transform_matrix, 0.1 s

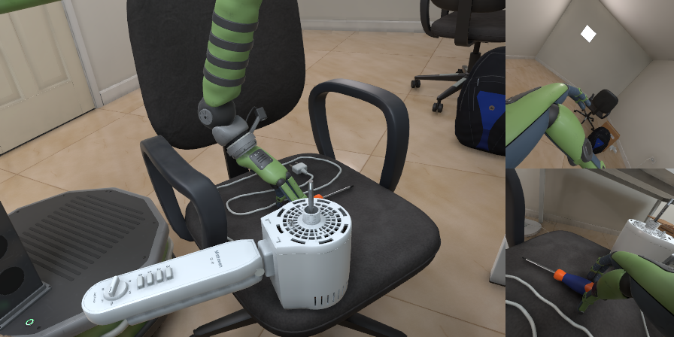R 200 -634 454, 20 -10 -97, -38 -92 1, 55, tips 18 25 147, 23 95 144, 6 95 144. L 533 -87 1014, 38 -88 -27, -92 -36 -12, 118, tips 15 27 141, 23 -110 144, 6 -110 144. Camera -432 -980 987, 72 47 -52, 50 -86 -10
right matrix: 0.901 -0.382 0.204 0.200 -0.369 -0.924 -0.098 -0.634 0.226 0.013 -0.974 0.454; gripper: 0.055; thumb: 0.018 0.025 0.147; index: 0.023 0.095 0.144; middle: 0.006 0.095 0.144
left matrix: -0.005 -0.924 0.381 0.533 -0.295 -0.363 -0.884 -0.087 0.955 -0.117 -0.271 1.014; gripper: 0.118; thumb: 0.015 0.027 0.141; index: 0.023 -0.110 0.144; middle: 0.006 -0.110 0.144

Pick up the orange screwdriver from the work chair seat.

right matrix: 0.901 -0.382 0.203 0.199 -0.370 -0.924 -0.100 -0.634 0.226 0.015 -0.974 0.451; gripper: 0.054
left matrix: -0.005 -0.925 0.381 0.533 -0.295 -0.363 -0.884 -0.087 0.956 -0.116 -0.271 1.014
